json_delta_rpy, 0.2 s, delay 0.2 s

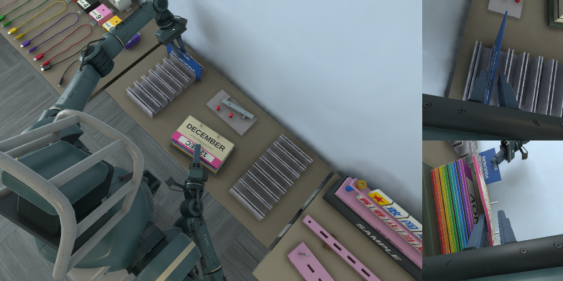R 365 -3 860, 77 63 -9, 10 2 100, 20. L 606 328 864, 0 -50 -87, -100 0 0, 20. Base. Camera 161 -211 1807, 26 20 -95, 69 -72 4

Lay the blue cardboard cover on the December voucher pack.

{"left": {"position": {"x": 0.1, "y": 0.0, "z": 0.6}, "grip": 0.00}}
